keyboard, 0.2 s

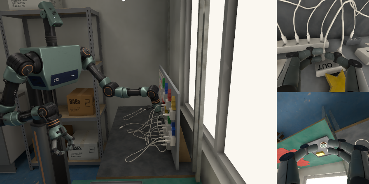R -387 563 909, 34 93 -16, 43 0 90, 22, tips 0 -20 129, 12 19 131, -12 19 131. L 142 581 1341, 25 94 23, 2 -24 97, 4, tips 0 13 131, 12 -7 130, -12 -10 132. Base. Camera 740, -1 27 96, 100 3 0

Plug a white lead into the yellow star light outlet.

R> d1 L> a3 f2 x4
